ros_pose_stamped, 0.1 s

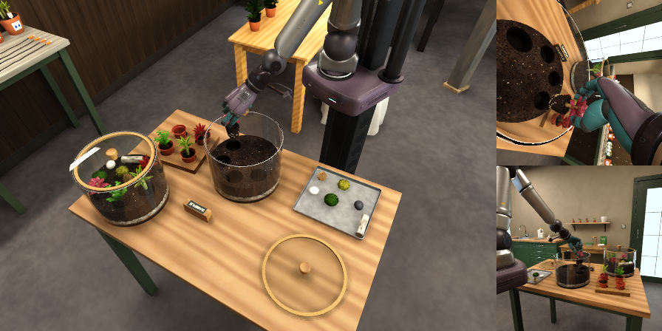R 500 -47 217, 14 -53 -84, 94 34 -7, 33, tips 14 23 124, 24 72 125, 6 72 125, -10 43 57, -22 41 52. Base. Camera 924 678 930, -36 -55 -75, -81 59 -4
pose: {position: {x: 0.4998, y: -0.0466, z: 0.2168}, orientation: {x: 0.541, y: 0.791, z: -0.189, w: 0.215}}
gripper: {position: 0.0334}
thumb: {thumb_x: 0.0138, thumb_y: 0.0235, thumb_z: 0.1241}
index: {index_x: 0.0239, index_y: 0.0717, index_z: 0.1254}
middle: {middle_x: 0.0061, middle_y: 0.0721, middle_z: 0.1249}
ring: {ring_x: -0.0100, ring_y: 0.0428, ring_z: 0.0570}
little: {little_x: -0.0220, little_y: 0.0411, little_z: 0.0518}
base: {forward: 0.0000, left: 0.0000, turn_left: 0.000}

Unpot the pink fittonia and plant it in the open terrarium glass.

pose: {position: {x: 0.4999, y: -0.0450, z: 0.1811}, orientation: {x: 0.541, y: 0.792, z: -0.186, w: 0.214}}
gripper: {position: 0.0188}
thumb: {thumb_x: 0.0138, thumb_y: 0.0295, thumb_z: 0.1231}
index: {index_x: 0.0237, index_y: 0.0701, index_z: 0.1253}
middle: {middle_x: 0.0061, middle_y: 0.0652, middle_z: 0.1230}
ring: {ring_x: -0.0100, ring_y: 0.0431, ring_z: 0.0558}
little: {little_x: -0.0213, little_y: 0.0411, little_z: 0.0513}
base: {forward: -0.0001, left: -0.0001, turn_left: 0.000}
